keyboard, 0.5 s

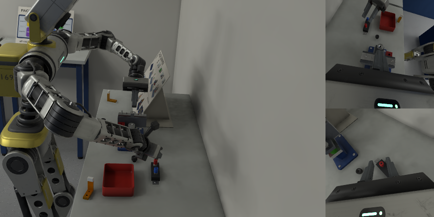R 31 742 1193, 38 64 66, 87 0 -50, 35. L -67 649 1426, 3 64 -77, -100 0 -3, 0. Base. Camera 821, 4 42 91, 100 -8 0

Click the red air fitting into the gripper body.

R> d3 f17 w4
